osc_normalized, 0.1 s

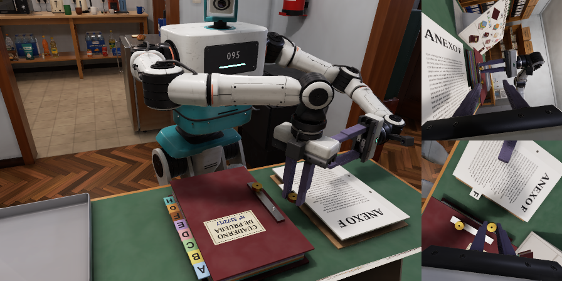R 542 -92 87, -1 0 -100, 98 22 0, 26. L 507 75 138, -1 -100 -5, 0 -5 100, 64. Base. Camera 907 -564 536, -74 48 -48, 53 85 2

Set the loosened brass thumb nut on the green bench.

[0.002, 0.011, -0.039, 0.004, -0.004, -0.105, 0.75, 0.000, 0.000, 0.000, 0.000, 0.000, 0.000, -0.01, 0.000, 0.000, 0.000]
